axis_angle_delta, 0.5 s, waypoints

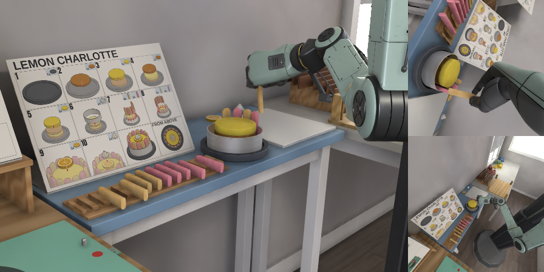R 95 -487 184, -18 -87 -45, 98 -19 -3, 0, tips 19 43 148, 22 68 150, 8 54 76, -14 52 67. Base. Camera 590 749 486, -26 -91 -32, -96 27 2

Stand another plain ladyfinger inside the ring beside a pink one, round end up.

position: 0.3 0.1 -3.9; rotation: -0.05 -0.57 -0.82 2.4; thumb: 0.1 0.9 -0.3; index: 0.2 -1.0 -0.3; middle: 0.0 -0.1 0.0; ring: 0.0 -0.1 0.1
base: 0.0 0.0 0.0
